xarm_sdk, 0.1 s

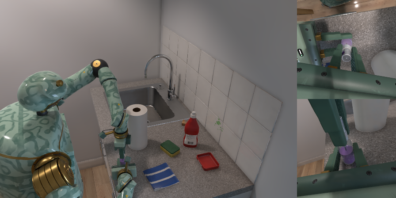R 362 11 31, 25 94 -25, 97 -26 -1, 30. L 362 10 76, 0 -1 -100, 47 88 0, 20. Base. Camera 122 -826 909, 36 78 -51, 91 -42 0
right.set_servo_cartesian([361.7, 11.2, 31.0, -178.6, -75.4, 73.9])
right.set_gripper_position(231)
left.set_servo_cartesian([362.4, 10.0, 76.2, -179.7, 0.1, 152.0])
left.set_gripper_position(158)
base.move(0.0, 0.0, 0.0)

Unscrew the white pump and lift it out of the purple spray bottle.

right.set_servo_cartesian([362.0, 11.9, 30.9, -180.5, -75.4, 75.7])
right.set_gripper_position(155)
left.set_servo_cartesian([361.8, 9.0, 77.8, -179.1, -0.3, 177.5])
left.set_gripper_position(251)
base.move(0.0, -0.2, 0.0)
